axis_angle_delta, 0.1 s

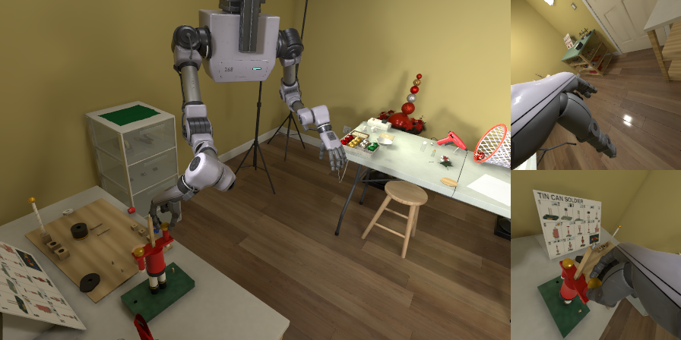R 548 -412 275, 14 -12 -98, -58 -82 2, 19, tips 14 30 124, 22 63 125, 5 65 125, -12 43 56, -28 40 51. L 306 344 240, 10 12 -99, -99 6 -9, 96, tips 15 12 123, 26 -105 124, 5 -106 125, -16 -106 122, -40 -102 103. Base. Camera 1269 -478 898, -77 37 -51, 39 92 7

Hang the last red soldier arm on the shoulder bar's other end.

right position: 0.0 0.0 -2.8; rotation: 0.22 -0.90 0.37 0.1; gripper: 0.4; thumb: 0.2 1.9 -0.6; index: -0.1 -1.0 -0.3; middle: 0.0 -0.9 -0.3; ring: 0.0 0.0 0.0; little: 0.0 0.0 0.0
left position: 0.0 0.0 0.0
